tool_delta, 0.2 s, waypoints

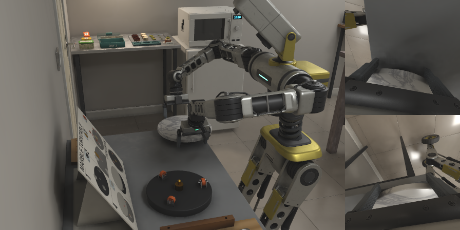R 30 759 1576, 8 94 -32, 97 0 24, 110. L 87 761 1344, -8 94 32, -97 0 -24, 110. Base. Camera 788, 0 42 91, 100 0 0

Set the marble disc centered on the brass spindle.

R491499503500499500500 L490500502500499500500 B500500500
